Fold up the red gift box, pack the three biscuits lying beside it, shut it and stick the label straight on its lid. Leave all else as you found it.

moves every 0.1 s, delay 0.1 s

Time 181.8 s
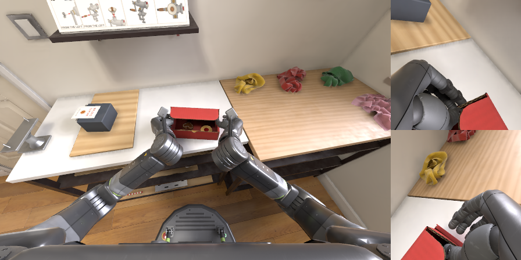C553 R531601340459548577590511541026t515527624i521568625m505568625r488565621l473566609e590617266 L476607347537542583593482467000t513460624i521449626m503446626r489457619l473451609e422620267

R519487498496487487500r500513500
R512486501494486488500t500494500i500505500l499507500
R506484503492486490500l500503500e520477516
R501482505491486491500r500501500 Lm502512493l497500500
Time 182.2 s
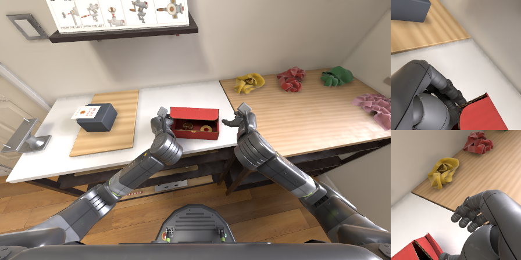C553 R537597339454561565581499558049t515515624i521579625m504579626r488580621l472581609e601609269 L475607347537542583593482467000t513460624i521449626m503446626r489457619l473451609e422620267

R498480506491485491500
R496480507491485490500
R494480507491485491500 Lt511463479l496499501
R493482507491485491500
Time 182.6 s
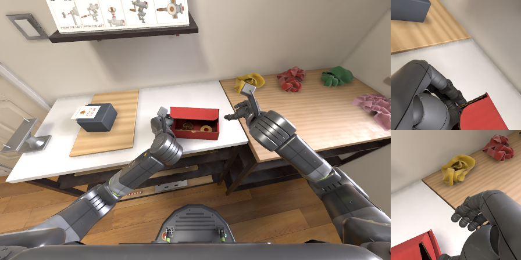C553 R537589341452574546567497574050t515514624i521579625m504580626r488580621l473582609e602600279 L475607347537542583593483467000t514460624i521449626m503446626r489457619l473451609e422620267

R492483507491485491500
R491484507491485491500
R487487507490486491500e494473526
R483490508490486491500e497466526
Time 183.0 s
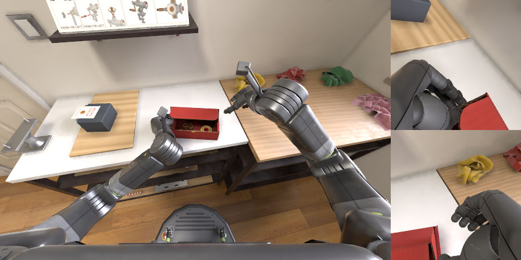C553 R533583343454585526550501587050t515514624i521579625m504580626r488580621l473582609e600590289 L475607347537543582593482467000t514460624i521449626m503446626r489457619l473451609e422620267

R480492508490486491500e497462525
R477495508490486492500e494462523 Lt512463479l495499500
R475499508490486492500e492464521
R473502508490486492500e485468521
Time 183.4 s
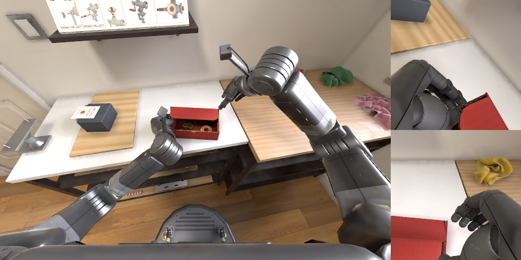C553 R525581345463593504532509594050t515514624i521579625m504580626r488580621l473582609e598575299 L475607347537543582593482467000t514461624i521449626m503446626r489457619l473451609e422620267

R472503507489486491500e477477520
R471505506489486492500e471483519
R470507506490486492500e472480517
R471508505491486492500e471481515
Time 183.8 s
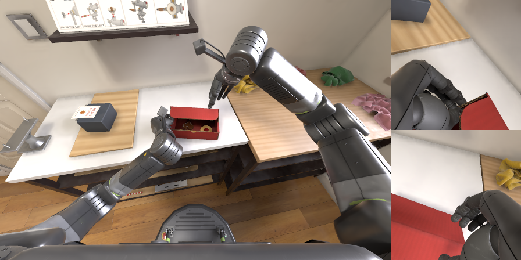C553 R515583347474595485516520597050t515514624i521579625m504580626r488580621l473582609e590568305 L475606347537542583593482467000t514461624i521449626m503446626r489457619l473451609e422620267

R469508504492488493500e467486513
R465512502494491495500
R470516500500495496500
R483518499509498498500
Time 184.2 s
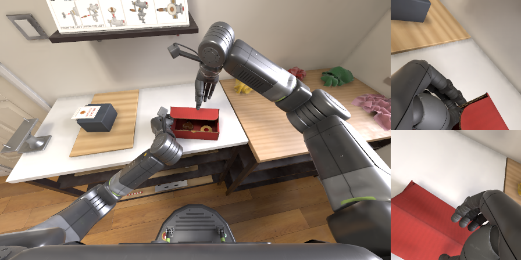C553 R503587348488595470502531595050t515514624i521579625m504580626r488580621l473582609e577562311 L476607347537542582593482467000t514461624i521449626m503446626r489457619l473451609e422620267

R496515498512500500500 Lt512463479i497527485l494499501
hold
hold
hold
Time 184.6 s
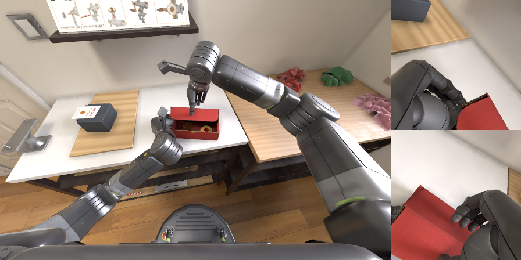C553 R498593348490597480501520598050t515514624i521579625m504580626r488580621l473582609e575566311 L475607347537543582593482467000t514461624i521449626m503446626r489457619l473451609e422620267

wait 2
R501500500
hold
R501500500
hold
Lt513463479l492499500
hold
Rt499501500 Lt510471486i498521489m501509495l496499501
L501502500t504490497i499507497m500503499l498501500
Rt498501500 L501501500t500501500i500499500m500499500l500500501
Lt500501500m500498500r500498500l500498500
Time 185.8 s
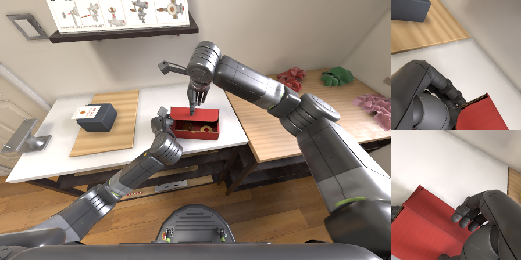C553 R499593348490597480501520598050t516514625i521579625m504580626r488580621l473582609e576566311 L476607347537543582593482467000t514462624i521448626m503446626r489457619l473451609e422620267

L501500500t500501500i500498500m500498500r500497500l501499499
Lt500501500i500498500m500497500r500496500l501500499
L501498498t500505500i500493500m500495500r500492501l499493500
L499491487t501510500i500485499m500491500r500487501l498483501
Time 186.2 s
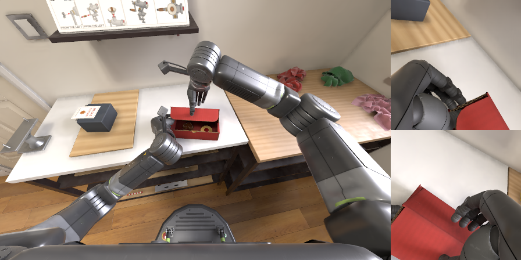C553 R499593348490597480501520598051t515514625i521579625m504580626r488580621l473582609e576566310 L476607347538544582592482466006t514465624i521444626m503442626r489452619l474449609e422620266

L496485477500501501500t501502500i500496500m501499500r499490502l500494500
Rt499502499 L489484479500507505500t501504500i500496500m501497500r499489501l500493500
R500500498501500500500 L482487488499512509500t500507500i500494500m500493500r499489501l500491500
R500502495505501500500 L479489496498515511500t500514500i500487500m500486500r499484501l498483500e456481498
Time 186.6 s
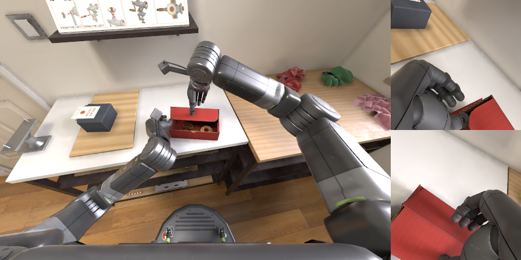C553 R499593348490597480501520598050t515515624i521579625m504580626r488580621l473582609e575566311 L471601340542547578590488458021t515472624i521436626m504436626r488437621l473435609e415618264

R500504492510502500500 L479490498498516512500t500515500i500485500m500485500r500488501l499484500e455476498
R501506489512503500500 L481490499498516511500t500510500r500488500l500489500e455474496
R501506488512503499500t500500501 L483491501498517510500
R501506489513503499500 L485494505497518509500
